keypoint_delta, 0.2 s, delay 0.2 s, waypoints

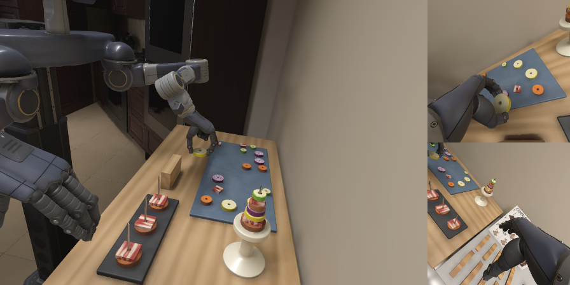R -199 268 269, 0 100 1, 98 0 18, 96, tips 15 -12 123, 21 106 124, 4 106 125, -13 107 122, -28 104 102. L 2 388 770, 0 100 0, -99 0 -13, 41, tips 15 -18 125, 24 -73 125, 6 -74 125, -10 -42 56, -22 -42 51. Base. Camera 542, 5 42 91, 99 -12 0

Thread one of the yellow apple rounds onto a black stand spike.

R500500500 L459492404516499500487499500t501491499i499504499m500504499r500500501l500500500 B500500500
